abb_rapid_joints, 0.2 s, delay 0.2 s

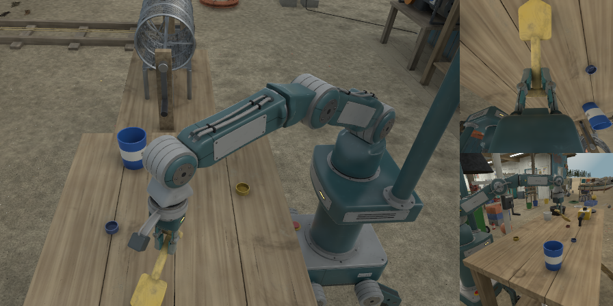R joints -35 56 38 1 80 150, 595 406 133, 8 7 -99, 90 -43 4, 15. Base. Camera 554 857 729, -12 -77 -63, -99 10 6
MoveAbsJ [-35.1,55.7,38.4,0.5,79.9,150.5], vmax, fine, tool0;
g_MoveTo 15.0;
Set_base [0.0,0.0,0.0];

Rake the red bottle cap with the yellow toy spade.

MoveAbsJ [-36.8,52.9,48.6,-4.2,67.4,164.2], vmax, fine, tool0;
g_MoveTo 0.0;
Set_base [0.0,0.1,0.0];
